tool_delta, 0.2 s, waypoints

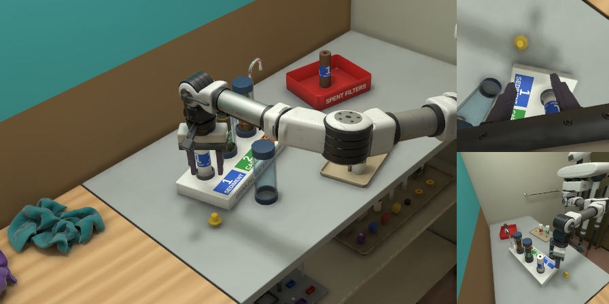R -131 970 1265, -1 100 1, -100 -1 10, 54. Base. Camera 1949, -5 59 81, 100 8 0

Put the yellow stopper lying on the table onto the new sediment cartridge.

R537489536500500500500 B500500500
